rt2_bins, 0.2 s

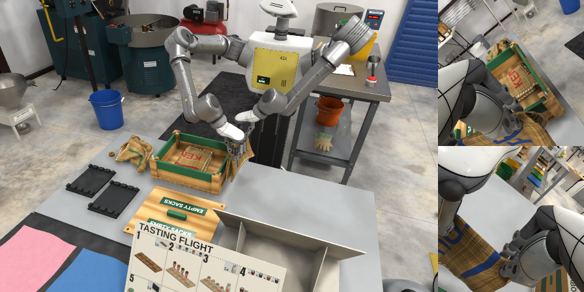R 655 -35 202, 0 2 -100, -2 100 2, 4, tips 16 34 135, 25 53 136, 6 57 137, -12 52 132. L 526 -43 203, 0 -2 -100, -2 100 -2, 2, tips 16 -35 135, 26 -54 136, 8 -54 136, -12 -53 132. Base. Camera 1539 187 918, -76 -25 -60, -33 94 2

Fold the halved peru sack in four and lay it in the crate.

0 128 128 128 128 128 128 255 128 128 128 128 128 128 128 128 128 128 128 128 128 128 128 128 128 128 255 128 128 128 128 128 128 128 128 128 128 128 128 128 128 128
